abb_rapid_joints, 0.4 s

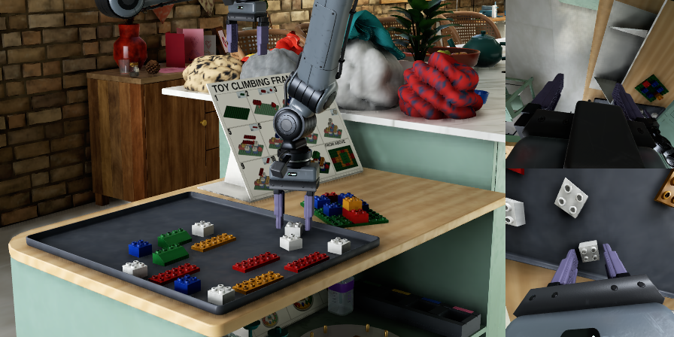R joints 23 53 -96 85 -21 -29 74, 192 -338 29, 0 0 -100, -50 87 0, 48. L joints 23 -6 -13 82 1 -106 13, 546 118 326, 0 0 -100, 0 -100 0, 94. Torso joints 683. Base. Camera -1076 -1389 540, 72 66 -24, 68 -74 0
T_ROB_R: MoveAbsJ [22.9,52.7,-95.7,84.5,-20.9,-28.8,74.0], vmax, fine, tool0;
T_ROB_R: g_MoveTo 48.5;
T_ROB_L: MoveAbsJ [23.2,-5.5,-13.5,81.7,1.1,-105.5,13.5], vmax, fine, tool0;
T_ROB_L: g_MoveTo 94.0;
Set_torso [682.8];
Set_base [0.0,0.0,0.0];

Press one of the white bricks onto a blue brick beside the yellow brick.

T_ROB_R: MoveAbsJ [22.7,52.3,-95.7,83.7,-20.7,-28.5,73.8], vmax, fine, tool0;
T_ROB_R: g_MoveTo 20.5;
Set_base [0.0,-0.1,0.0];
